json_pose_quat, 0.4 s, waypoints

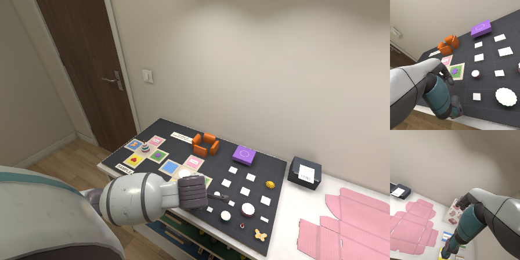R 631 -441 534, 0 0 -100, 100 0 0, 119, tips 21 -14 152, 30 130 154, 6 130 155. L 472 311 55, 0 1 -100, -77 -63 -1, 20, tips 24 -29 133, 25 -86 135, 8 -54 92. Base. Head 39 37. Camera 141 55 723, 62 51 -60, 63 -77 0
{"right": {"position": [0.631, -0.441, 0.534], "rotation": [0.000, -0.706, -0.708, 0.000], "gripper": 0.119, "thumb": [0.021, -0.014, 0.152], "index": [0.030, 0.130, 0.154], "middle": [0.006, 0.130, 0.155]}, "left": {"position": [0.472, 0.311, 0.055], "rotation": [0.006, -0.904, 0.428, 0.002], "gripper": 0.020, "thumb": [0.024, -0.029, 0.133], "index": [0.025, -0.086, 0.135], "middle": [0.008, -0.054, 0.092]}, "base": [0.000, 0.000, 0.000], "head": [0.687, 0.647]}

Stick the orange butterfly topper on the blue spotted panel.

{"left": {"position": [0.500, 0.145, 0.054], "rotation": [0.001, -0.818, 0.576, 0.000], "gripper": 0.021, "index": [0.025, -0.087, 0.135]}}
